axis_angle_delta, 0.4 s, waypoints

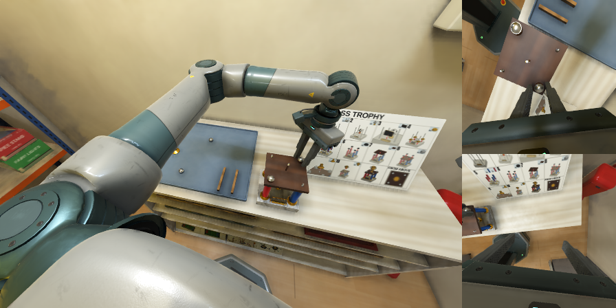R 527 -373 355, 0 0 -100, 0 -100 0, 128. L 561 -26 170, 0 0 -100, 65 76 0, 34. Head 28 49. Camera 125 34 606, 58 31 -75, 47 -88 0

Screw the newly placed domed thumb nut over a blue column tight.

right position: 0.0 0.0 0.0; rotation: -0.98 -0.18 -0.03 0.1
left position: 0.0 0.0 0.0; rotation: 0.00 0.00 1.00 60.6
